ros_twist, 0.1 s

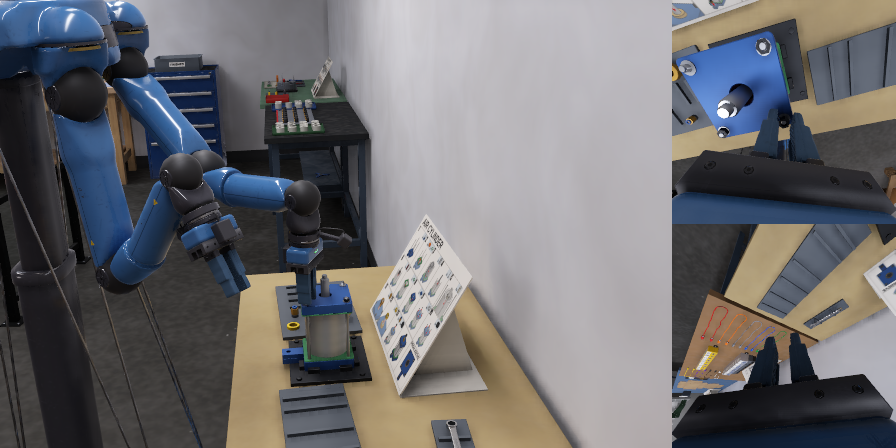R 383 -470 332, 39 -33 -86, 64 77 -1, 19. L 508 -216 190, 0 0 -100, -39 -92 0, 19. Base. Camera 504 -1656 843, 5 95 -32, 100 -6 -3

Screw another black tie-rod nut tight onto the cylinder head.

right_twist: {linear: {x: 0.000, y: 0.000, z: 0.000}, angular: {x: 0.00, y: 0.00, z: 0.00}}
right_gripper: {position: 0.019}
left_twist: {linear: {x: 0.004, y: 0.005, z: 0.001}, angular: {x: 0.06, y: 0.05, z: 1.90}}
left_gripper: {position: 0.019}
cmd_vel: {linear: {x: 0.000, y: 0.000}, angular: {z: 0.00}}
